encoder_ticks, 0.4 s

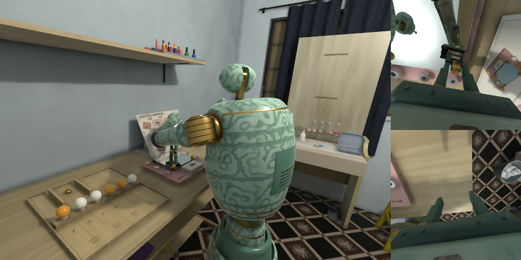R joints 80 62 -58 117 135 -134 82, 457 -305 144, 0 -1 -100, 34 -94 1, 62. L joints 80 2 -63 66 103 -128 -162, 580 12 55, 0 0 -100, 99 13 0, 31. Torso joints 231. Base. Camera -356 683 500, 71 -65 -26, -67 -74 5
2961,2750,1391,3383,3586,525,2976,62,2955,2074,1336,2796,3223,590,200,31,231,0,0,2048

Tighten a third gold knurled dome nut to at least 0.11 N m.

2961,2750,1391,3383,3586,525,2976,62,2983,2090,1284,2798,3249,636,718,30,231,0,0,2048
